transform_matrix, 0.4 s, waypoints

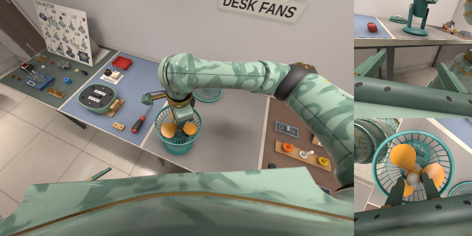R 332 -22 212, 0 0 -100, 96 29 0, 38. L 162 256 10, 54 -84 -7, -84 -54 -4, 110. Base. Camera 110 -4 624, 49 -3 -87, -6 -100 0
right matrix: -0.286 0.958 0.000 0.332 0.958 0.286 0.002 -0.022 0.002 0.000 -1.000 0.212; gripper: 0.038
left matrix: 0.004 -0.839 0.545 0.162 -0.083 -0.543 -0.836 0.256 0.997 -0.042 -0.071 0.010; gripper: 0.110
base: 0.000 0.000 0.000

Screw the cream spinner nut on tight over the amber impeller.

right matrix: -0.278 0.961 0.000 0.333 0.961 0.278 0.002 -0.023 0.002 0.000 -1.000 0.212; gripper: 0.000
